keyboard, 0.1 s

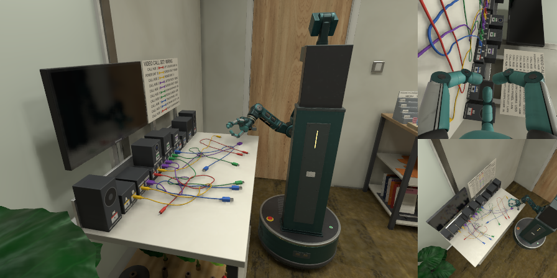R 112 431 1327, -89 9 -45, -26 -90 34, 21, tips 0 -19 137, 16 9 136, -16 9 137. Base. Camera 535, 0 35 94, 100 1 0

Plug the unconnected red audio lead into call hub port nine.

> d3 f5 s6 k4 e1 l4
